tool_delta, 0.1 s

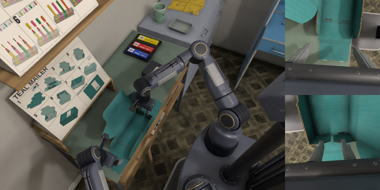R -31 1006 577, 0 100 1, -86 -1 51, 41. L -189 997 329, 21 92 34, 87 -2 -49, 103. Base. Camera 1928, -3 83 56, 100 4 0

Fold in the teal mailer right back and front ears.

R501499512501501499502 L484489512493502518507 B500500500
